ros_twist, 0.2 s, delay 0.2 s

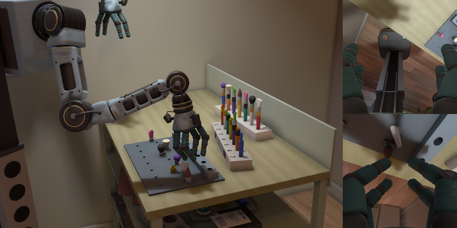R 209 -588 92, -2 -25 -97, 99 -12 1, 24, tips 18 -20 131, 19 20 131, -19 20 131, -19 -20 131. L 406 -70 390, 0 0 -100, 0 -100 0, 112, tips 19 66 131, 19 -66 131, -19 -66 131, -19 66 131. Base. Camera -635 -1209 610, 72 60 -35, 62 -78 -5

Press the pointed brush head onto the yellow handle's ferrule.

right_twist: {linear: {x: 0.000, y: 0.000, z: 0.000}, angular: {x: 0.00, y: 0.00, z: 0.00}}
right_gripper: {position: 0.024}
right_thumb: {thumb_x: 0.000, thumb_y: 0.000, thumb_z: 0.000}
right_index: {index_x: 0.000, index_y: 0.000, index_z: 0.000}
right_middle: {middle_x: 0.000, middle_y: 0.000, middle_z: 0.000}
right_ring: {ring_x: 0.000, ring_y: 0.000, ring_z: 0.000}
left_twist: {linear: {x: 0.000, y: 0.000, z: 0.000}, angular: {x: 0.00, y: 0.00, z: 0.00}}
left_gripper: {position: 0.112}
left_thumb: {thumb_x: 0.000, thumb_y: 0.000, thumb_z: 0.000}
left_index: {index_x: 0.000, index_y: 0.000, index_z: 0.000}
left_middle: {middle_x: 0.000, middle_y: 0.000, middle_z: 0.000}
left_ring: {ring_x: 0.000, ring_y: 0.000, ring_z: 0.000}
cmd_vel: {linear: {x: 0.000, y: 0.000}, angular: {z: 0.00}}
